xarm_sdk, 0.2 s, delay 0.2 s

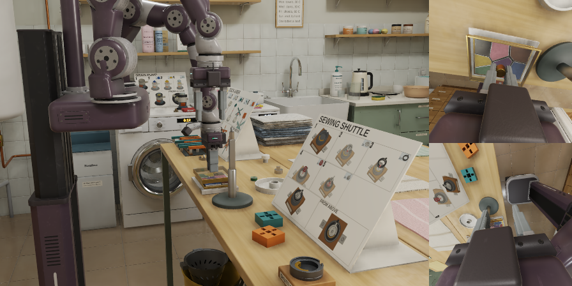R 299 -258 287, -1 0 -100, -100 -7 1, 51. L 352 26 66, 2 -2 -100, 7 -100 2, 21. Base. Camera 109 -1363 461, 17 96 -22, 98 -18 -2
right.set_servo_cartesian([299.4, -257.5, 286.6, 179.6, -0.2, -85.8])
right.set_gripper_position(464)
left.set_servo_cartesian([352.2, 26.1, 66.5, 179.0, -0.9, 4.2])
left.set_gripper_position(188)
base.move(0.0, 0.0, 0.0)

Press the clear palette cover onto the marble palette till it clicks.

right.set_servo_cartesian([299.4, -257.3, 286.6, 179.6, -0.3, -85.8])
left.set_servo_cartesian([350.3, 27.7, 56.2, 177.7, -2.8, 4.2])
left.set_gripper_position(3)
base.move(-0.1, 0.0, 0.0)
